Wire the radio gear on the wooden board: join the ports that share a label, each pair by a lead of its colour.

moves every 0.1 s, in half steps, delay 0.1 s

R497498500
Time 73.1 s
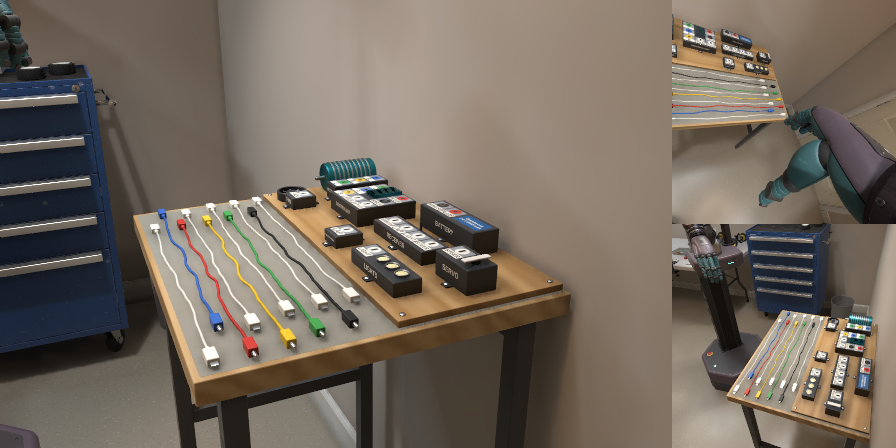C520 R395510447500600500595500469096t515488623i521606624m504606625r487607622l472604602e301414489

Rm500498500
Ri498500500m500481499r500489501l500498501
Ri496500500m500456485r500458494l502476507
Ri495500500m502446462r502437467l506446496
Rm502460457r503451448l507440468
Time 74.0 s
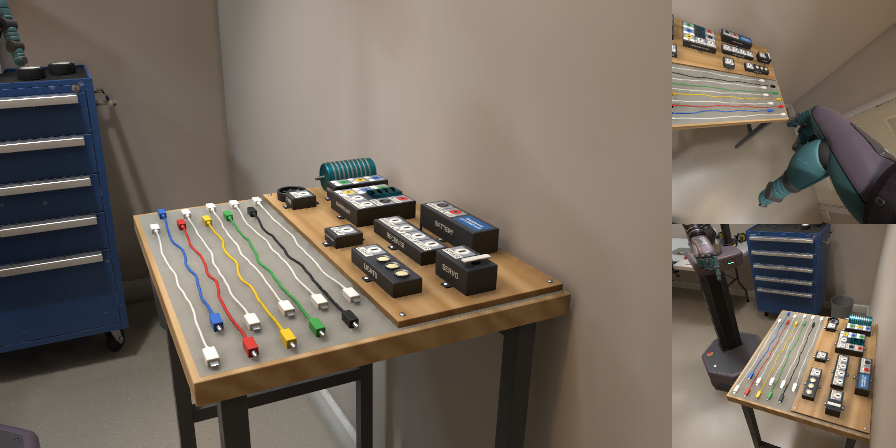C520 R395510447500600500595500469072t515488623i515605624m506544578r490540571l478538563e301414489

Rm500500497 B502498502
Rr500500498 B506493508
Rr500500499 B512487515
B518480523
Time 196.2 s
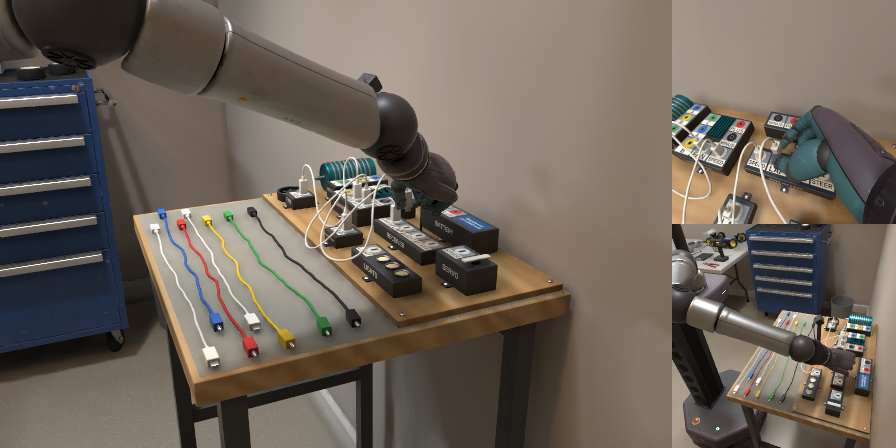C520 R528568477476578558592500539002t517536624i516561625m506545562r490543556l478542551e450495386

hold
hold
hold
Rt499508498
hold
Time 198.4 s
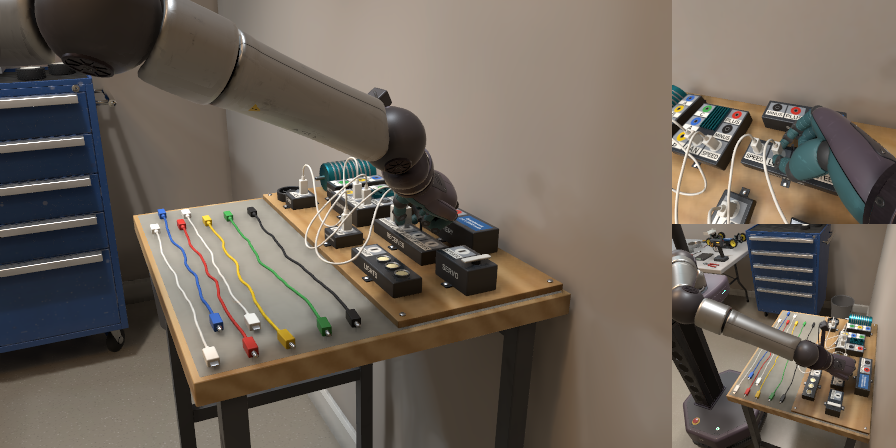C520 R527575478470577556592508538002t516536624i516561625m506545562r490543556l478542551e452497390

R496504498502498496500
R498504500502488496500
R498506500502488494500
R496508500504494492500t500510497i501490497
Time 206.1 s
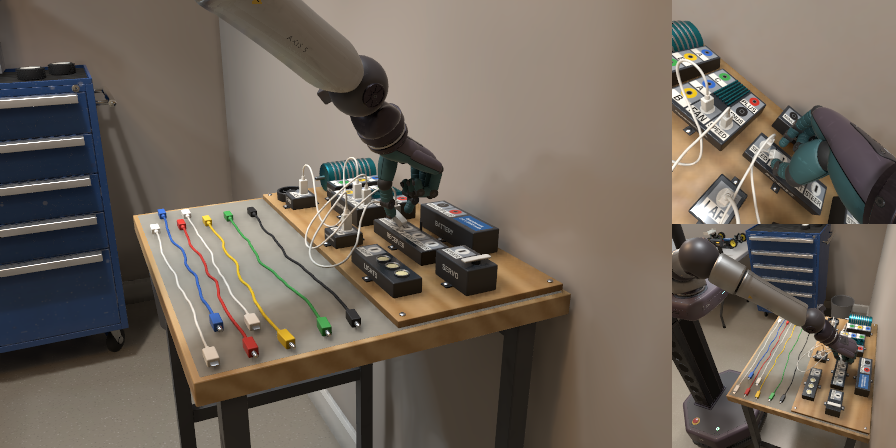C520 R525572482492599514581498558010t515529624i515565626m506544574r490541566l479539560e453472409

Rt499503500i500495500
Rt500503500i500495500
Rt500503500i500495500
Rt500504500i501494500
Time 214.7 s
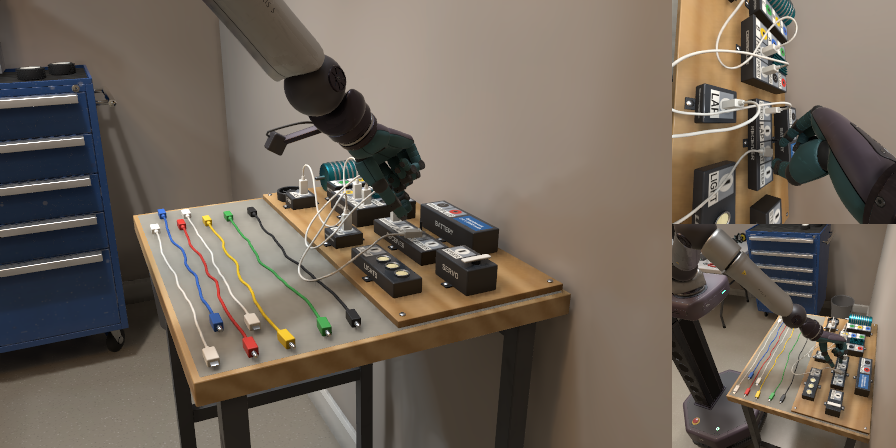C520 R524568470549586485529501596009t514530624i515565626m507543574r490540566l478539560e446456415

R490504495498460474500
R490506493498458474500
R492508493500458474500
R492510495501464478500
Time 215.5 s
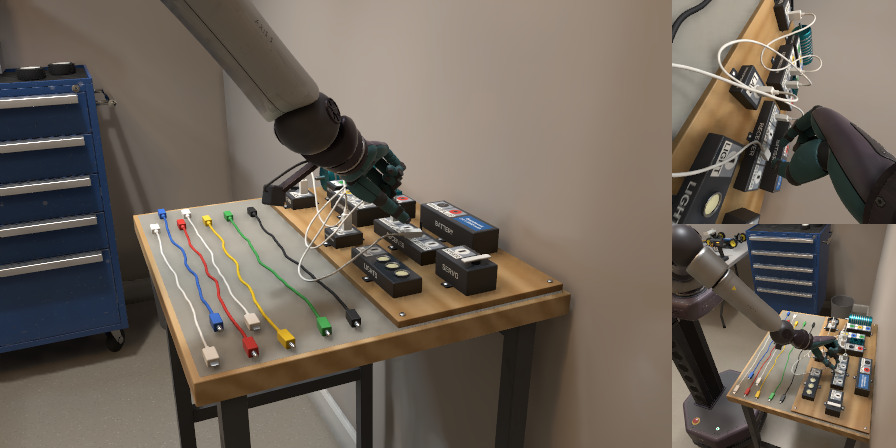C520 R523569469570571507490500599009t514530624i515565626m507543574r490540566l478539560e447463402

hold
R506512502502498496500e507522492
R514526503e514536493
R514534501502498496500
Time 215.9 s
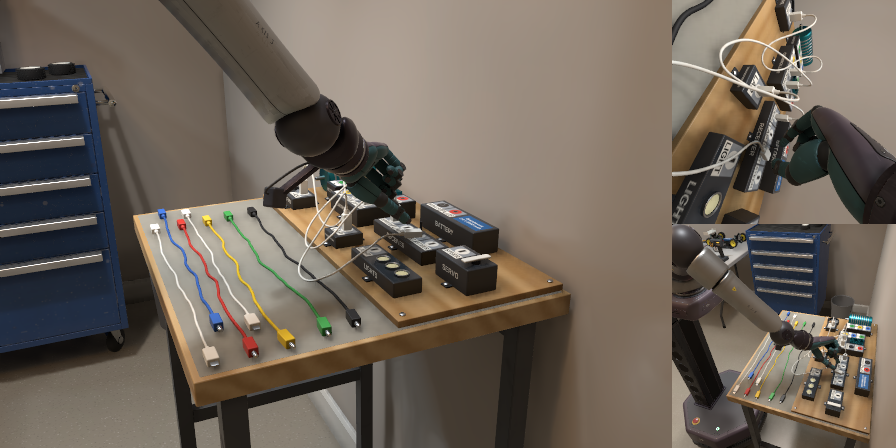C520 R524570469571570508489500599009t514530624i515565626m507543574r490540566l478539560e448463402

R508532502
R500524500
R498518500
hold
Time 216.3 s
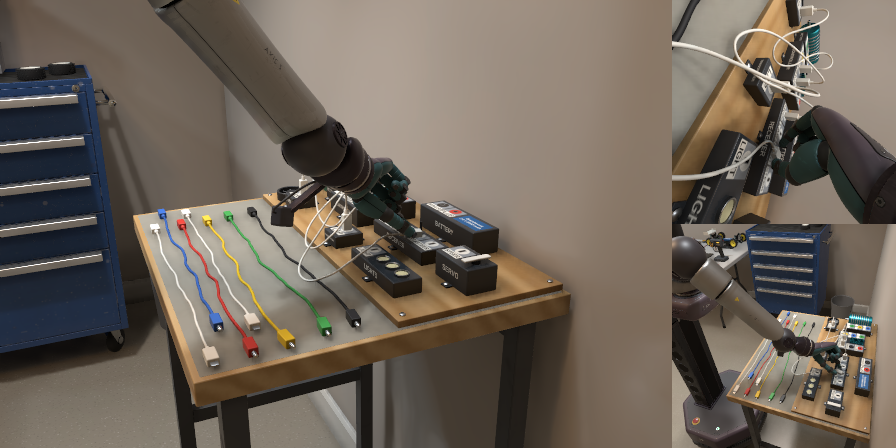C520 R525575469571569508489500599009t514530624i515565626m507543574r490540566l478539560e450469401

R498506500
Rt501500500
Rt501505500i501494500
hold
Rt501505500i501493500
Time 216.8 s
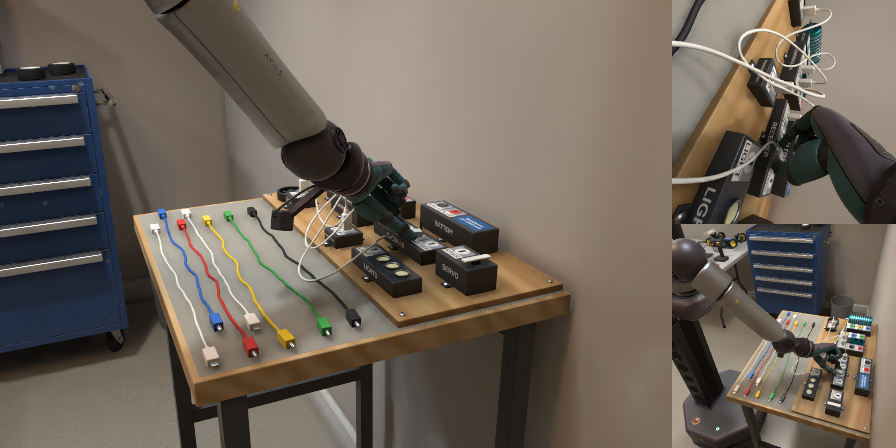C520 R525576470572569509488499599007t514532625i515563626m507543574r490540566l478539560e450471401

Rt500505500i501491499
Rt500505500i501491499
Rt501504498i502490497
Rt502513495i503483493m500500497r500500498l501501498
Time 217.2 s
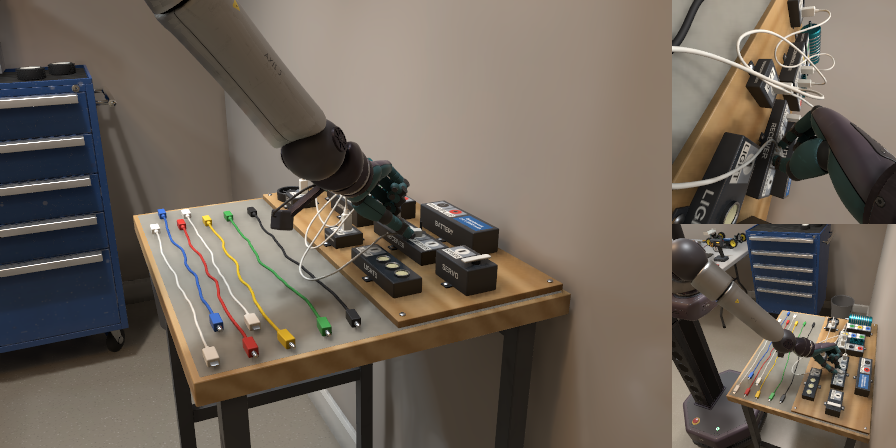C520 R525576470572569509488499599002t515535625i515561627m507543574r490540566l478539560e450471401

Rt503521491i505475489r500500497
Rt503523491i505475489m500500497r500500497l501500497
Rm500500497r500500497l501500497
Rm500500497r500500497
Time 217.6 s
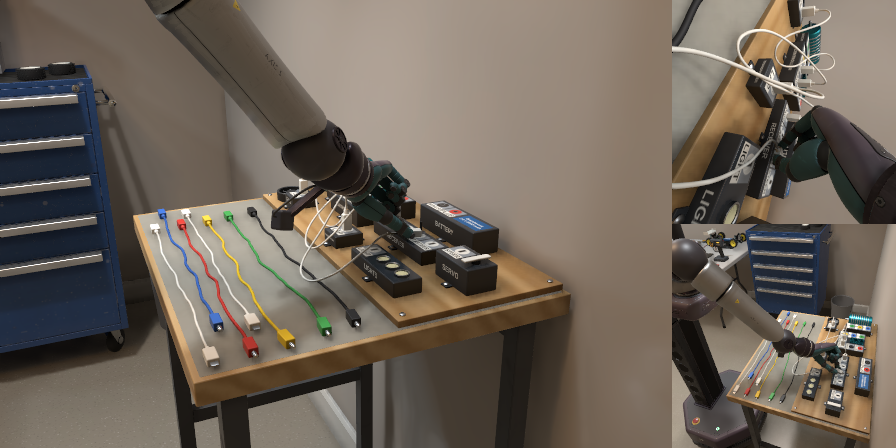C520 R525576470572569509488499599000t515536624i516559626m507544571r490540563l479539558e450471401

Rm500500497r500500497l500500498
Rm500500497r500500497l500500498
hold
Rm500500497r500501497l500501498
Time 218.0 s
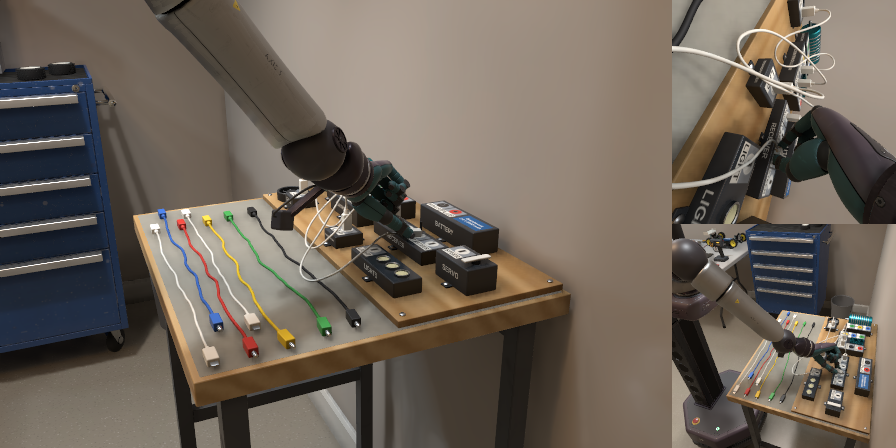C520 R525576470572569509488499599000t515536624i516559626m507544567r490540559l479540554e450471401

R498496496498502502500
R498484498498504504500m500500497l500501498
R500476500497510512500
R500470504497520522500t502516494i503482493m500501498r500501499l500501499
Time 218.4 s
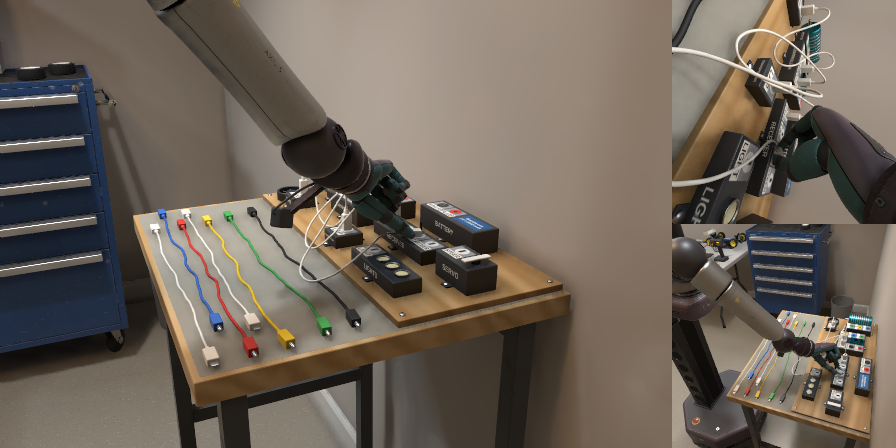C520 R525575469571570508490499599001t515536624i516559626m507544564r490541557l478541552e450470401

R500474506498526532500t501510497i502488496l500501499
R502478506500532536500r499501499
R504480506502532538500r499501499
R504480506504534538500
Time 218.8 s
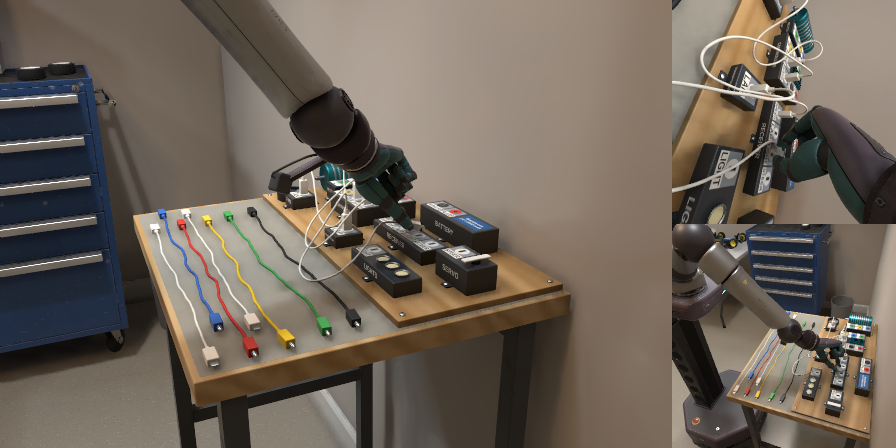C520 R525572470558581498504500600002t515535624i516559626m507545563r490542556l478542551e449462410

R504480504504534538500
R502480504506534538500
R502482504508534538500
R504484504510534537500
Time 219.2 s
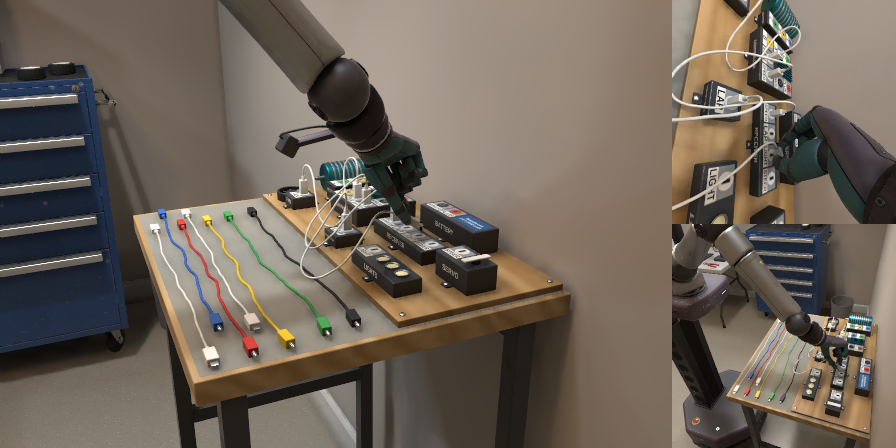C520 R526569470539592492522499598002t515535624i516559626m507545563r490542556l478542551e447455428

R504486504512534537500
R504488504512534535500
R504488504514534535500
R502490504516534535500
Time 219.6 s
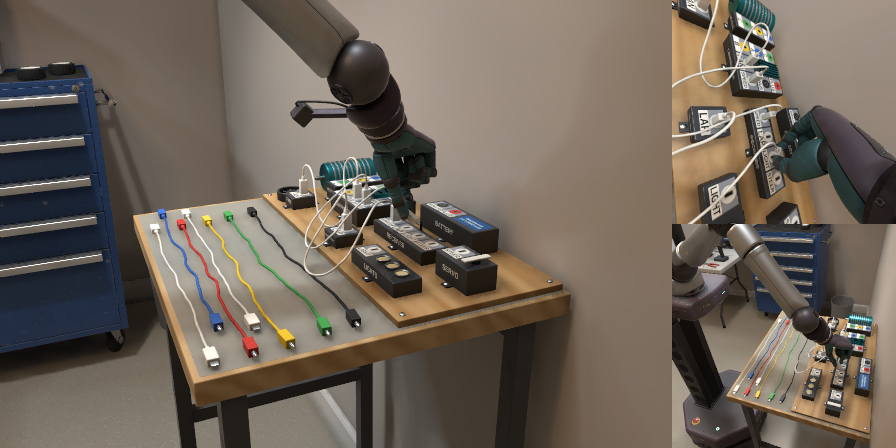C520 R526568471518598493540499592002t515535624i516559626m507545563r490542556l478542551e446455439

R502490504518534533500
R502492504520534533500
R502492504522534531500
R502494504524534531500
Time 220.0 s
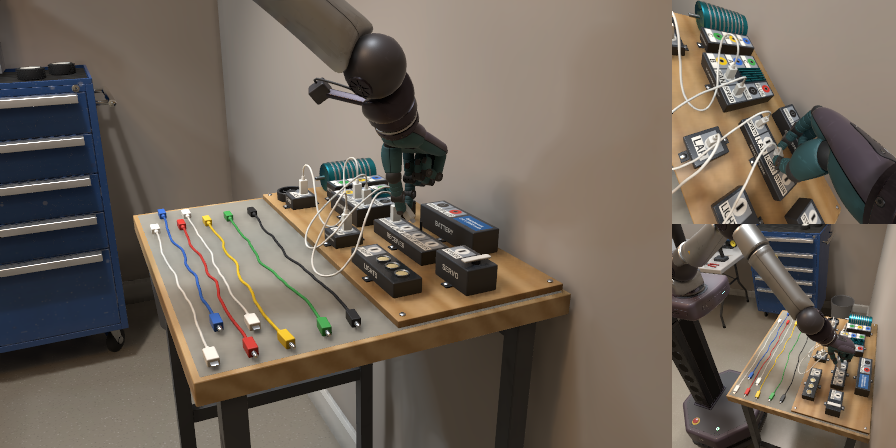C520 R526566472499600501557500582002t515535624i516559626m507545563r490542556l478542551e446457444

R502494504526532528500
R502496504526532528500e515520481
R502498504528532526500
R502498506528532526500
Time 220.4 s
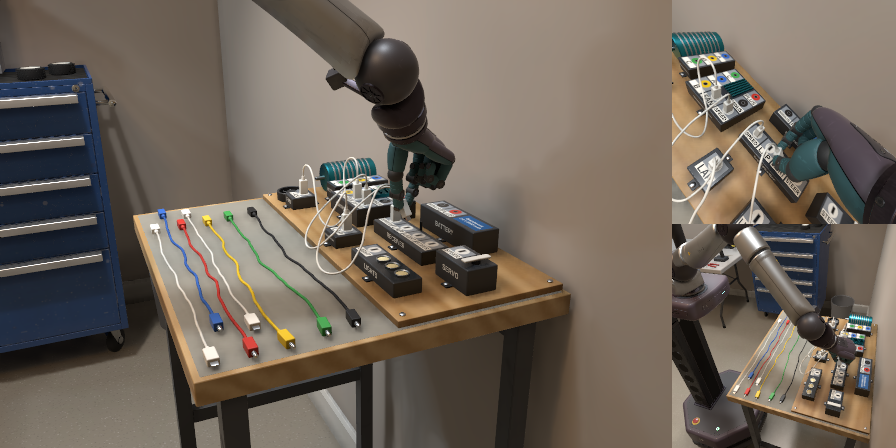C520 R526566474484597517571499571002t515535624i516559626m507545563r490542556l478542551e448460443

R502500506530532524500
R502502506532534524500
R502506506531534522500
R502506506533534520500t502512496r500501500
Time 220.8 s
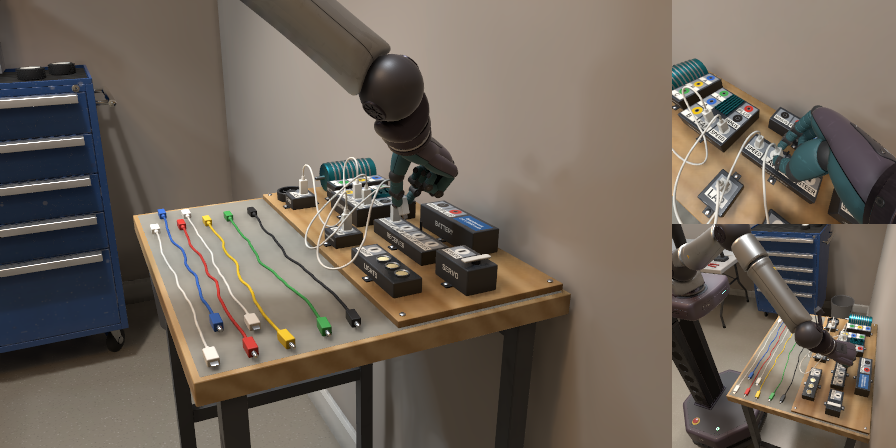C520 R526566476476590536583500556002t515535624i516559626m507545563r490542556l478542551e450463439

R502510506531530516500
R506516506527526512500
R506516506521518509500
hold
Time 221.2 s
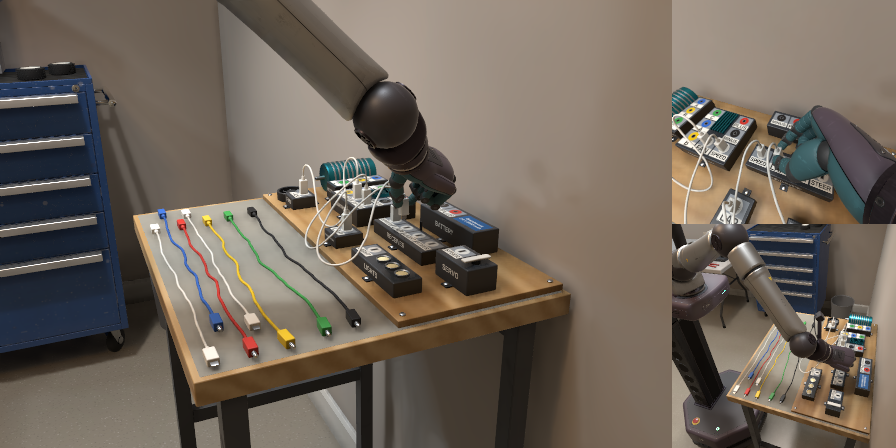C520 R527567478475580555591500542002t515535624i516559626m507545563r490543556l478542551e452466434

hold
hold
hold
R500506498502500496500
R502510498502500494500
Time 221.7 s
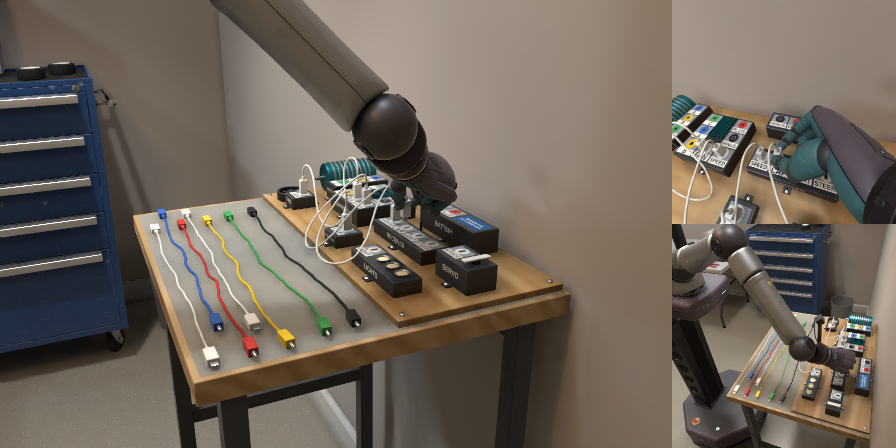C520 R528568478476577558592499539002t515535624i516559626m507545563r490543556l478542551e453468433

R502514498
R500512498502500496500
hold
R498506498
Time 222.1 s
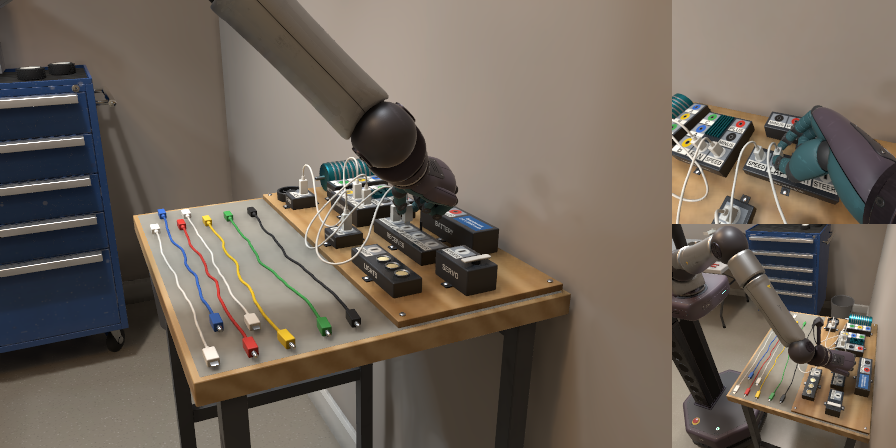C520 R528570478478578559592497539002t515535624i516559626m507545563r490543556l478542551e454470432

hold
R498502500
hold
hold
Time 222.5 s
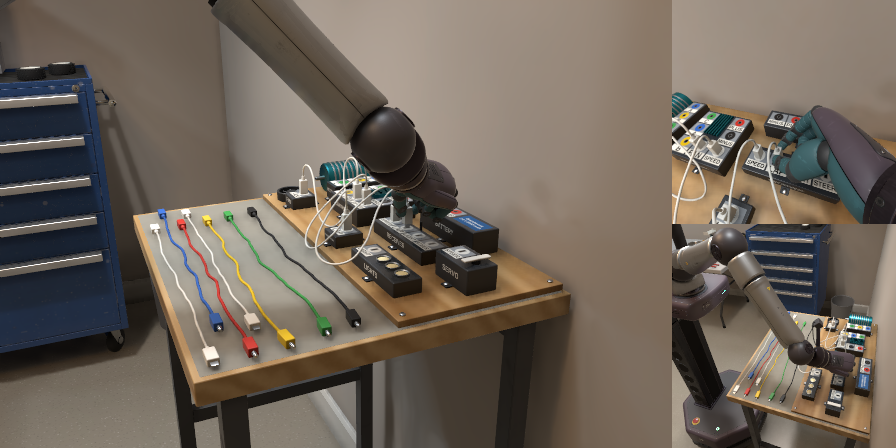C520 R528571478478577559592496539002t515535624i516559626m507545563r490543556l478542551e454471431

R496502498500506498500t501513496i502487496
R494504496502508496500t502516495i503484495
R496504496502500496500t502518493i503482493
R498506498502488496500t502520492i503479491
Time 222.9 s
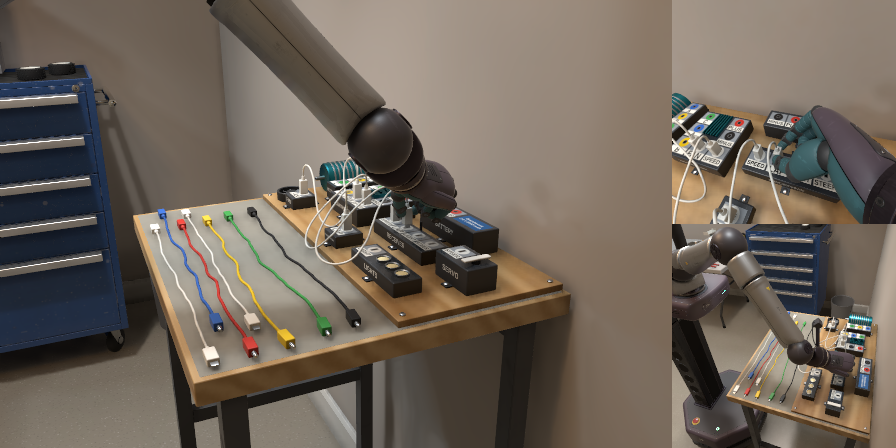C520 R528571478480577560593495537002t516535624i516559626m507545563r490543556l478542551e454470431

R496508500502488496500t503522491i504477490
R494510498502494494500t503524490i505475489
R492512498504492492500t502524490e507518482
R494514498503486490500
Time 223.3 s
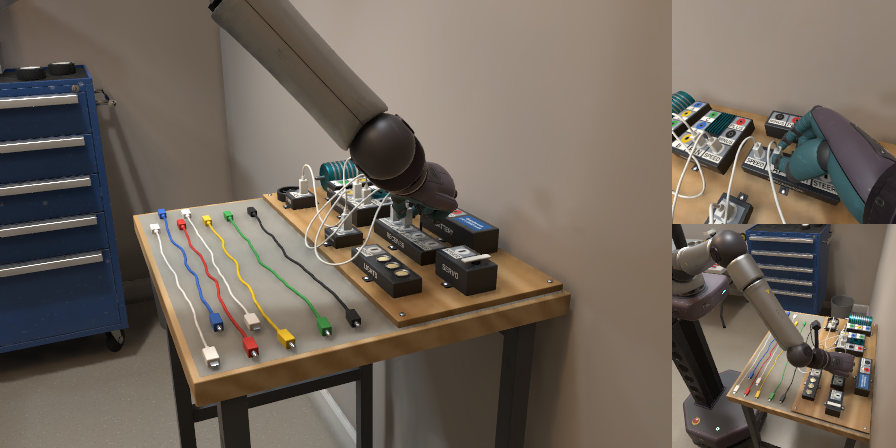C520 R528572478480577560591492541001t516536624i516559626m507545563r490543556l478542551e455472430

R494514500504494494500
R494514498502506496500
R494514500500506498500
R496514500498498500500
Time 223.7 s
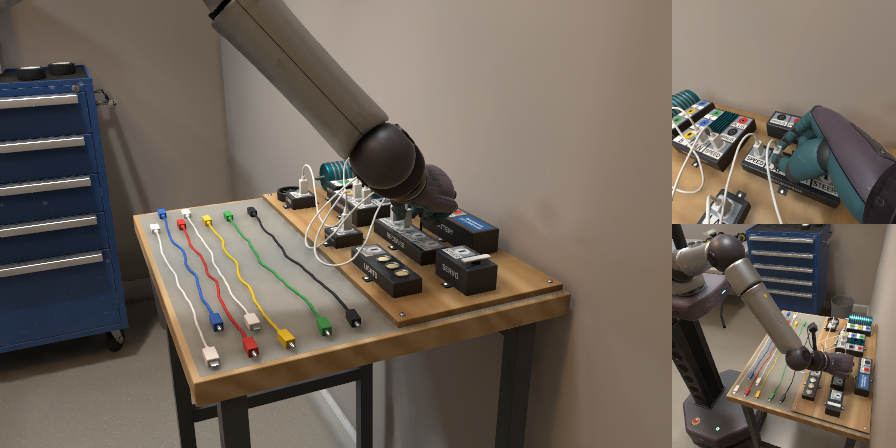C520 R528572478481577561589487544001t517536624i516559626m507545563r490543556l478542551e455473427

R496514500
R496514500498494502500
Rt500523490
hold
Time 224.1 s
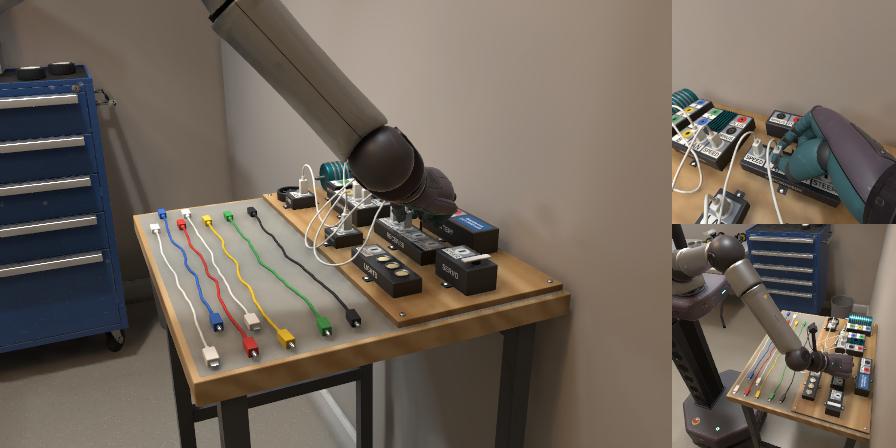C520 R528573478481577561589487544000t518536624i516559626m507545563r490543556l478542551e456474427

hold
R494510496504504500500t499525490i505472488
R494512492508508498500t500526489i506471487
R494514492510502495500i506471486
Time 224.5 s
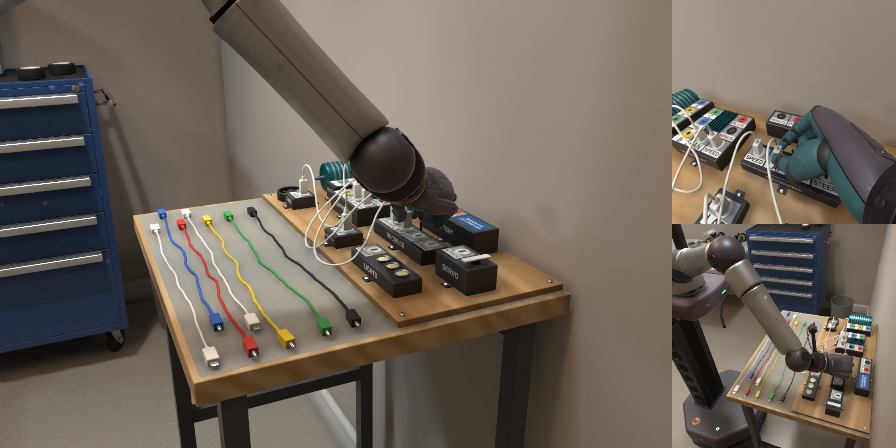C520 R528573477482576563589486543000t517537624i516559626m507545563r490543556l478542551e456475426

R496514496506494496500i505470486
R496514498
R496512498500494500500t499525489
hold
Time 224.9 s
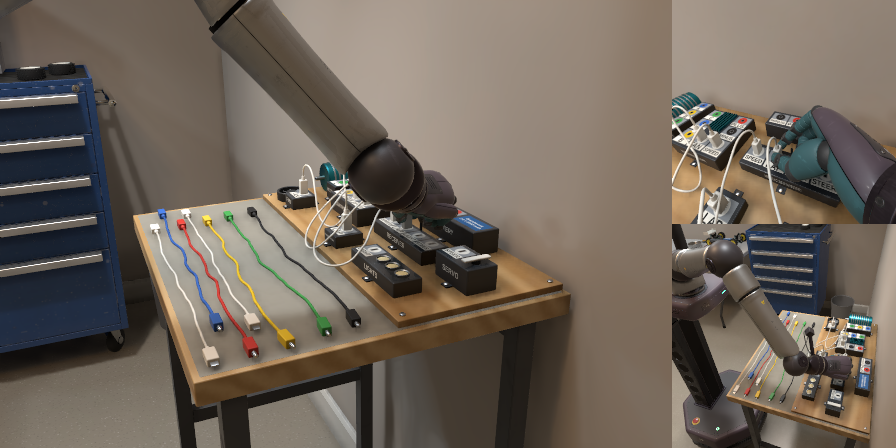C520 R528574477482574565588482544000t519537624i517559626m507545563r490543556l478542551e456477424

hold
hold
R494514496500498496500t497525488i504469485
R494516496502498494500
R492516500502498494500
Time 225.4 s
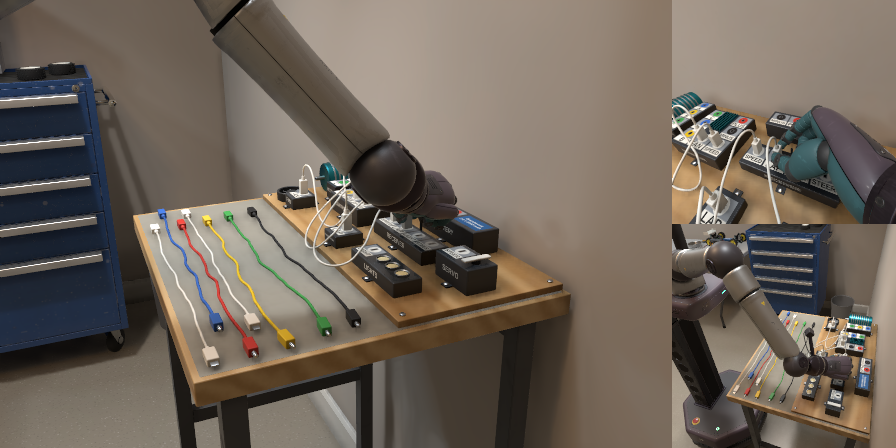C520 R528574477482574565587481545000t519538623i517560626m507545563r490543556l478542551e456477424

R490514505500498498500
R492510504494504506500
R496506502491508517500
R500502500488512525500t496524489
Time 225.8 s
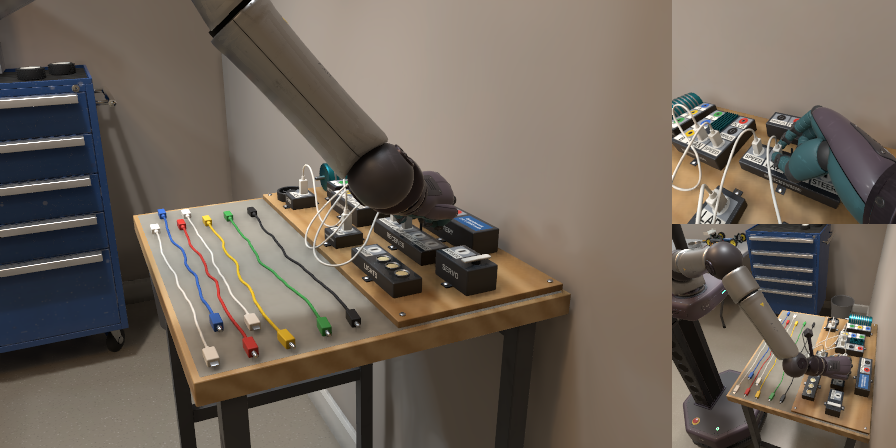C520 R528574477482574565588482544000t518538623i517560626m507545563r490543556l478542551e456477424

R502500498488514527500t497519493i503476490
R500500498489512519500t500507498i501492498
Rt502500500i500502500
R498502498t502498499i500504500
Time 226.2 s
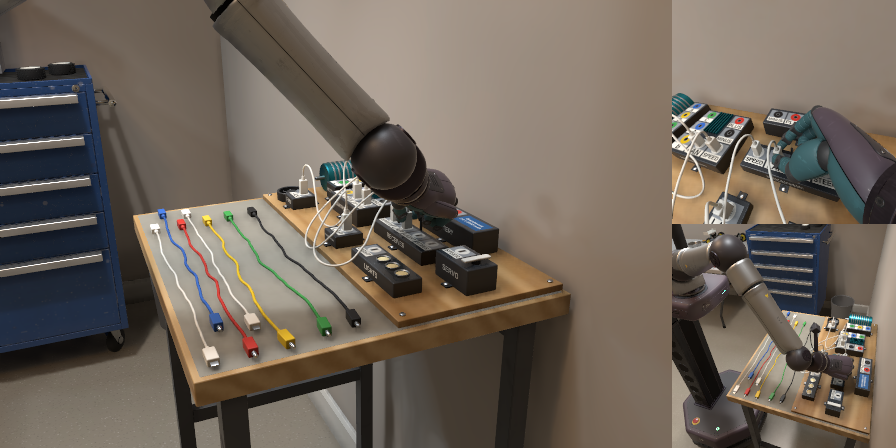C520 R528573477478575562592495539002t517536624i517560627m507545563r490543556l478542551e455474428

Rt501496499i500505499
Rt498493500i499505499m500499505r500498504l500498504
Rt497494501i498503499m500499506r500499503l500499503
Rt497497501i498500500m499500506r500498506l501498505
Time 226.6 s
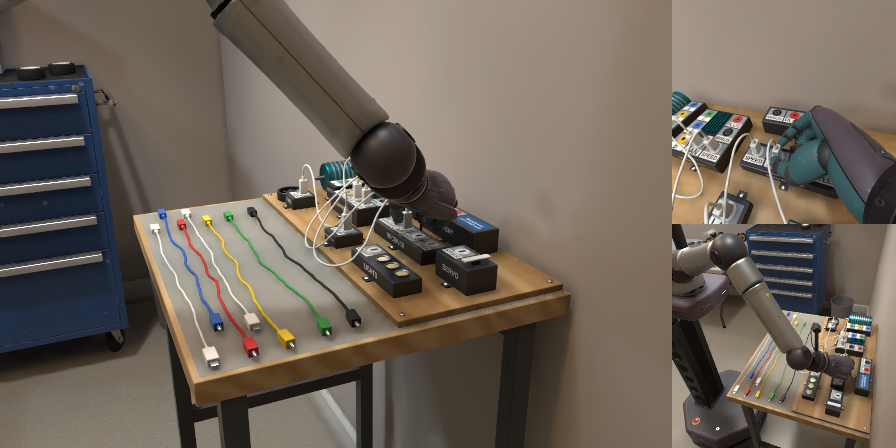C520 R528574477478576562592496538010t518530623i516566626m507544565r490542558l478540553e455473429

R500494498i499499500m499500506r500500504l501500503
R505482490m500500505r500500504l500500503
R511462479m500499504r500500502l500500502
R512432467i500499500m500500502r500500502e487462487
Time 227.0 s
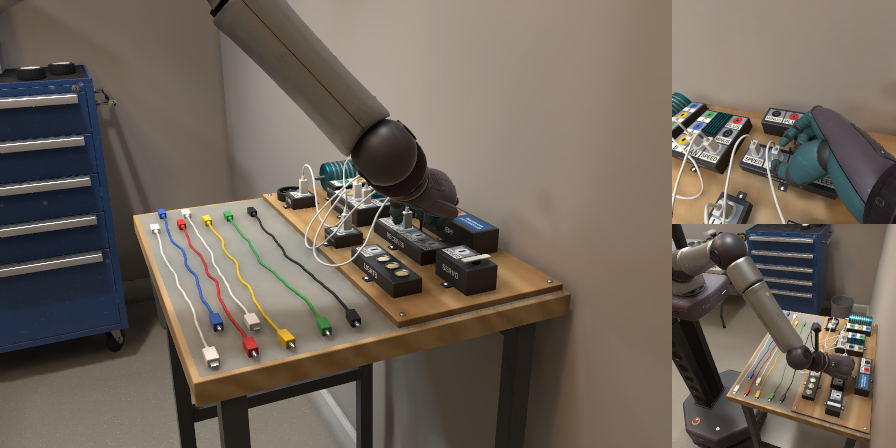C520 R529572476478576562592496538011t515529624i515566626m506544573r490541563l478540557e455473429

R504406462i500498500r500499503l501499502e479442485
R472398470t500505499i501494498r500499501e463414488
R435406488498498502500t500501500i500499500r500499501e450398495
R398430508496500502500
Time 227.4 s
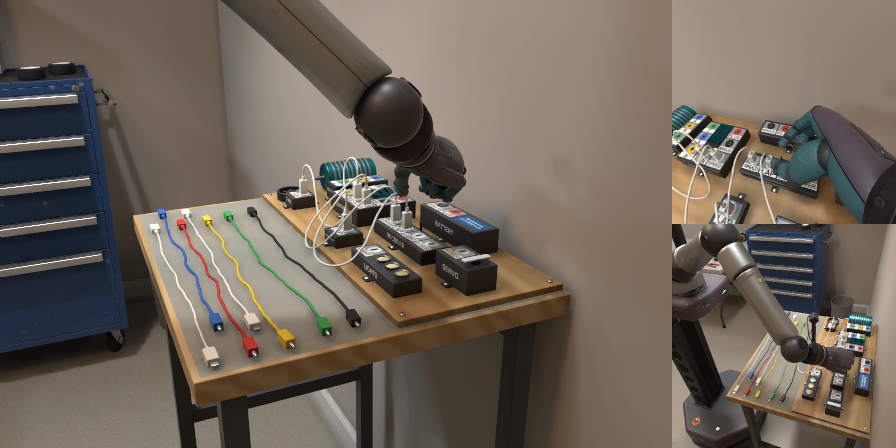C520 R528559471478576562592496538007t515531624i516562625m506543574r490540565l479539559e452464427

R375454522496500500500
R364478530496500500500
R360490537496498500500
R360500541496498500500
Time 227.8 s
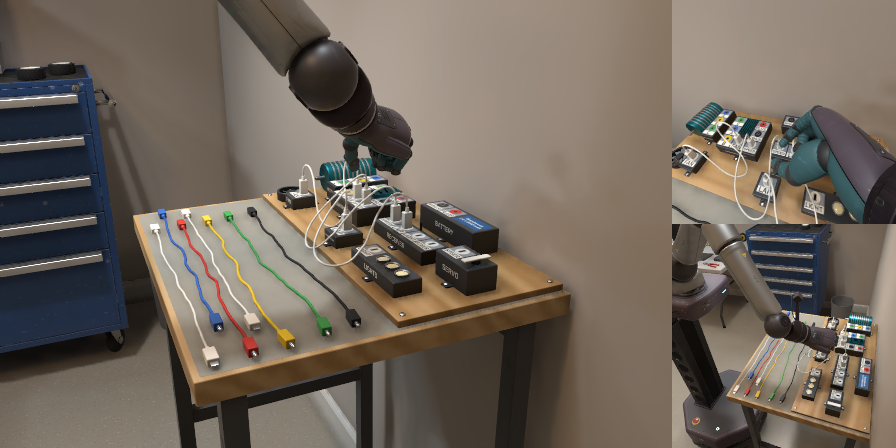C520 R506551475478577560592497538009t515530624i515564626m506544574r490540566l479539559e440445427

R360506545494498500500
R363512550
R365514554494500500500
R369520558
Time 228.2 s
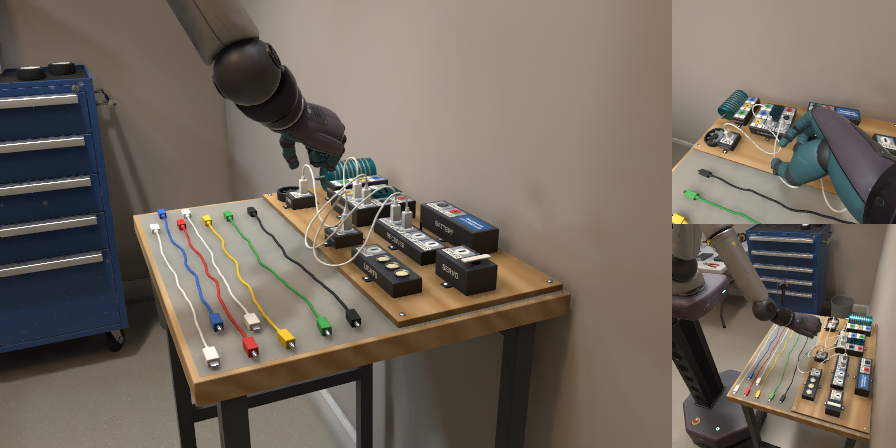C520 R487552482478578558592497538009t515530624i515564626m506544574r490540566l479539559e434438428

R372524562494500500500
R374528564
R376532568494500500500
R378536570
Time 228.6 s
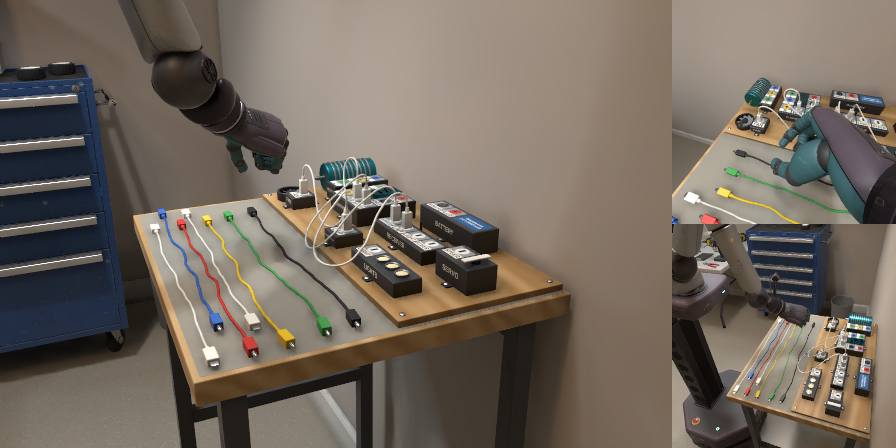C520 R466556492478580556592499538009t515530624i515564626m506544574r490540566l479539559e429435434

R382542571496500500500
R388550569496500500500
R396558566496500500500
R411562560e497552608
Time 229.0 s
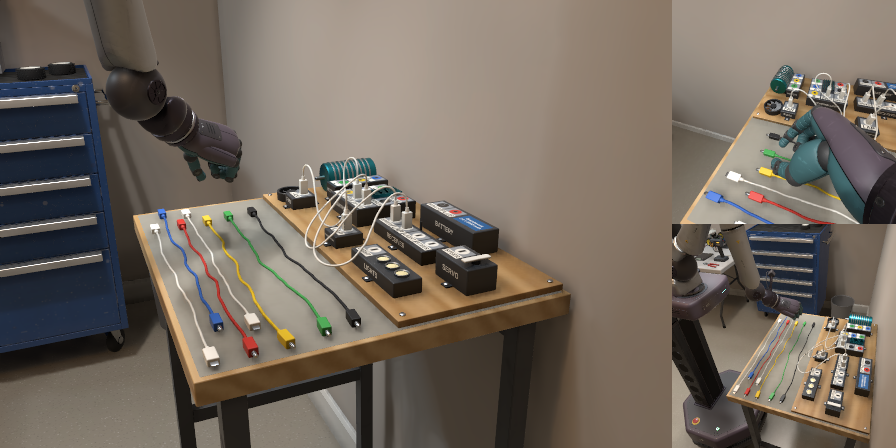C520 R447564504478581554592500538009t515530624i515564626m506544574r490540566l479539559e428437448

R431564548e502556598
R454558535498500500500e505554576
R471548524e509548554
R487530513e508532532
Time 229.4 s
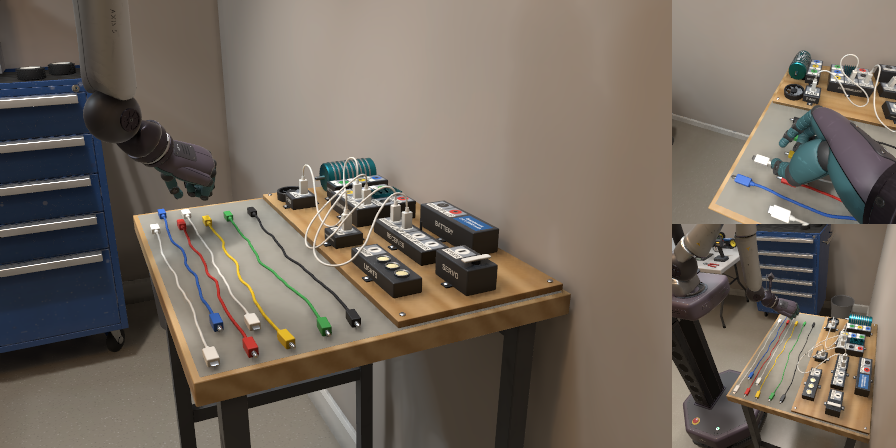C520 R436575513478582553592501538009t515530624i515564626m506544574r490540566l479539559e428447466

Re505516516
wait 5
R500498496
hold
hold
hold
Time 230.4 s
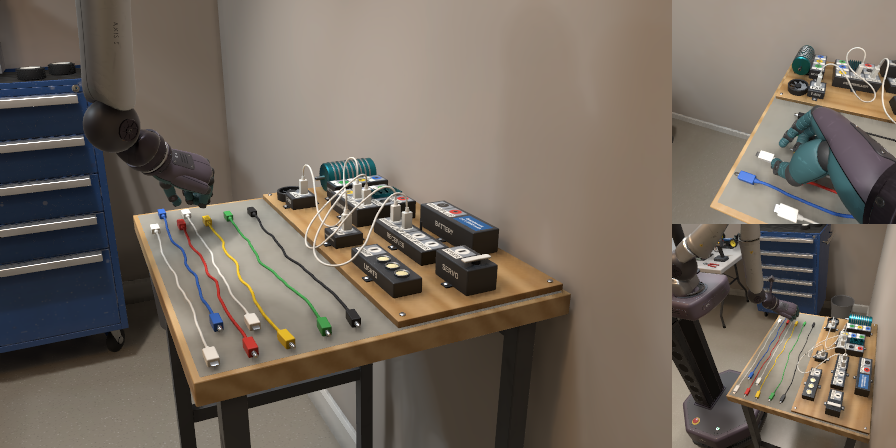C520 R436577513478582553592501538009t515530624i515564626m506544574r490540566l479539559e429449468

hold
R495512508
R489526517500500498500
R487534523
R489534521
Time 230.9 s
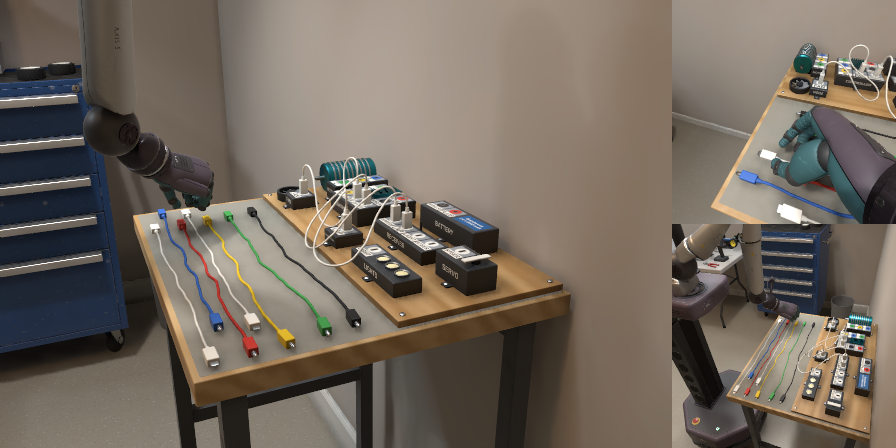C520 R435579515478582553592500538009t515530624i515564626m506544574r490540566l479539559e429451470

R493526512
R494518504
R498510500502500500500
hold
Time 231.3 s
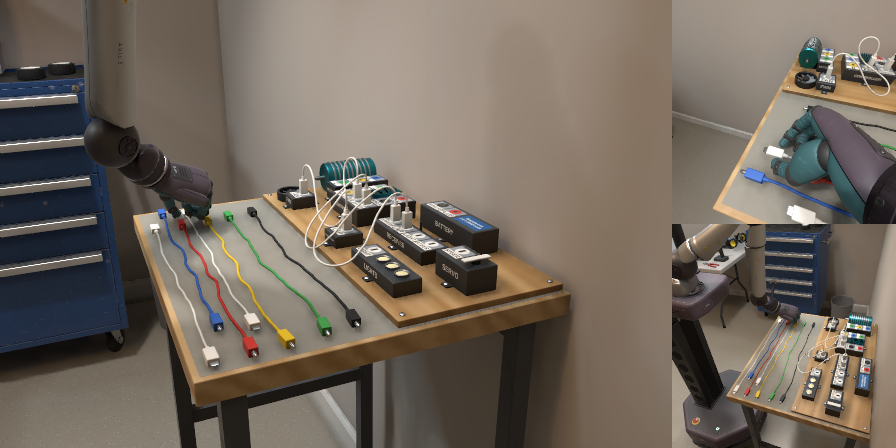C520 R434583517478582552592500539009t515530624i515564626m506544574r490540566l479539559e430456474

R500502498
Rt500504500i501494500
hold
Ri500493500
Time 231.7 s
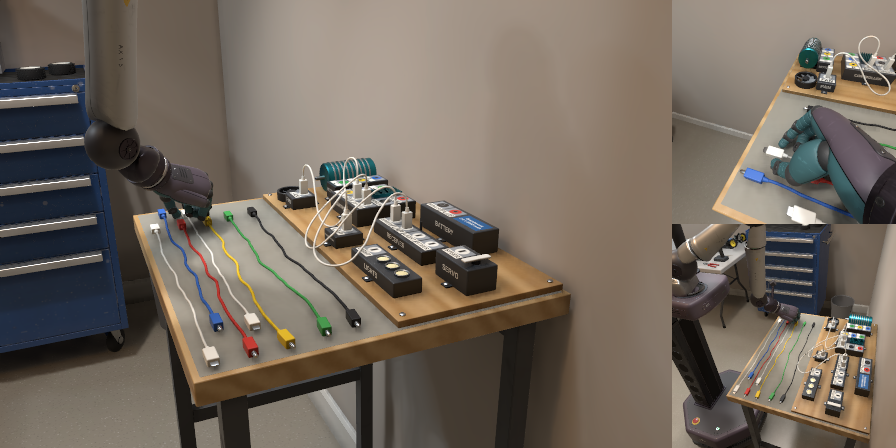C520 R434583517478582553592500539008t516530624i516561626m506544574r490540566l479539559e431457474

Rt499505500i500494500
Rt499505500
Rt500509498i502491497
Rt501517494i503484493m500500497r500500497l500500498
